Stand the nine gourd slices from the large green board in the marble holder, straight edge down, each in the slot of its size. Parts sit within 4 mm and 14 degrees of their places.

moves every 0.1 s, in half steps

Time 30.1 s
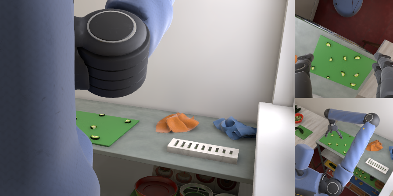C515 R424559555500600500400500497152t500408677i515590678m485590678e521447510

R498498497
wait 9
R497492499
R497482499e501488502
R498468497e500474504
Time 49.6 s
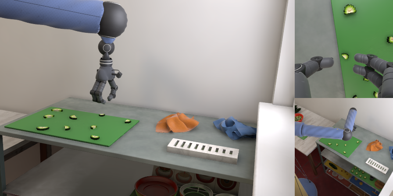C515 R456613632500600500448500415046t500465659i515533660m485533660e466511526

R495530496500498500500e501470516
R492542495500496500500t500503500i500495500m500495500e500466522
R493546497502496499500t500506500i500496500m500496500e499468520
R492548495502496499500t500501500i500499500m500499500e497468528
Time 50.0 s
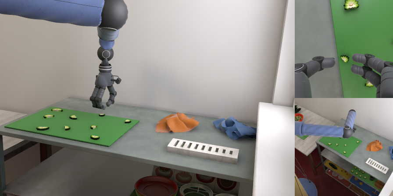C515 R455622632500600500450500414036t500469659i515528660m485528660e466505529

R493546493500496500500t500502499i500499499m500499499e496470527
R492536495t500502500i500499500m500499500e495482522
R495528496503498501500t500501500i500499500m500499500
R498518497t500502499i500497499m500497499
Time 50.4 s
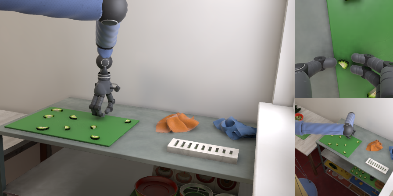C515 R454631631500600500452500412032t500472659i515526660m485526660e465501532

R500512496t500501500i500499500m500499500
R499506498500500500500t500502499i500499500m500499500
Rt500504499i500498500m500498500
Ri500497500m500497500
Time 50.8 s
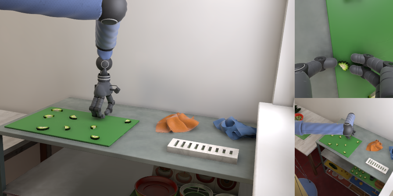C515 R454632631500600500452500412028t500474657i515525658m485525659e465501533

hold
hold
R497502495500504500500t500502500
R496498493500508500500i500499501m500497500
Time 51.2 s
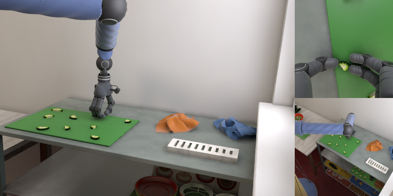C515 R454632631500600500451500413024t500476657i515522658m485523658e465501533

Rt500503500i500499501
Rm500497500
Rt500503500i500499501
R498498497m500496500
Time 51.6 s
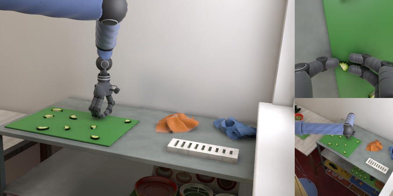C515 R454632631500600500449500414022t500477657i515521658m485522659e465501532

Rt500503499i500498500
Rt500504499
Rm500496499
Ri500499500m500495499
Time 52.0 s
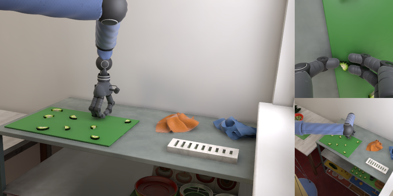C515 R454632631500600500449500414020t500478657i515519659m485522659e465501532

Ri500499500m500496499
hold
Rt500502500m500496500
hold
R498498497
R498494497i500500501
R499490498
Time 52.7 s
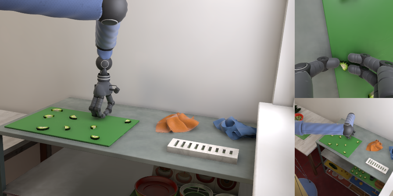C515 R454631631500600500449500414019t500478658i515518659m485521660e465501532

R499484498
R498480497
R498484497i500499500
Rt500501500
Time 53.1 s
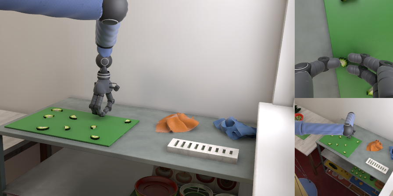C515 R454629631500600500449500414015t500480657i515518659m485518659e466500531

Rt500501501i500499501m500499501
Ri500499500m500499500
Ri500499501m500499501
hold
R498498497
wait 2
Rt500499500i500502500m500502500
Rt500490501i500510500m500510500
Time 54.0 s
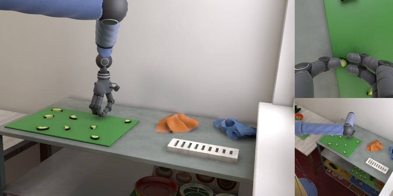C515 R454629631500600500449500414014t500481658i515517661m485517660e466500531

R499496498t500484501i500516500m500516500
hold
hold
R498496497
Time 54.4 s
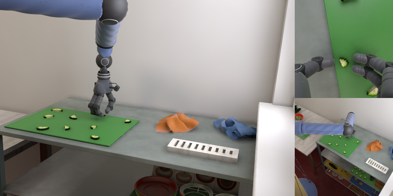C515 R454629631500600500449500414044t500466659i515532661m485532660e466500531

Rt500499499
R499494498
R499490498
R499484498
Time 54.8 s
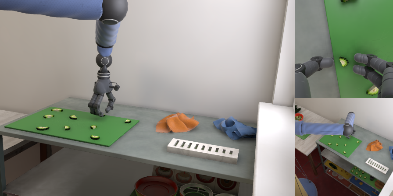C515 R454628631500600500449500414045t500465658i515533661m485533660e466500531

R498480497
R498480497
R499484498
R499488498
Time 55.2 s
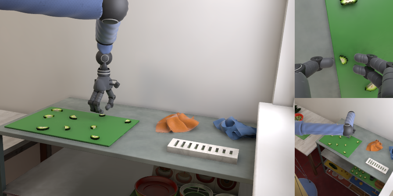C515 R454625631500600500449500414045t500465658i515533661m485533660e466500530

hold
hold
hold
hold
R498502497500510500500t500504500i500494499m500495499
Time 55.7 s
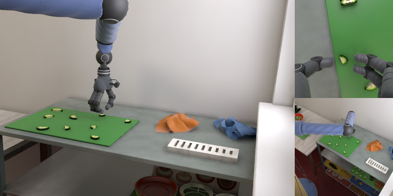C515 R454625631500600500448500414045t500465658i515533661m485533660e466500530

R498508497500520500500t500509500
R498514497500526500500t500506501m500495500e497510509
R498514494500528500500t500504500i500496500m500495500e498512504
R500514493500530500500t500498500i500500501m500500501
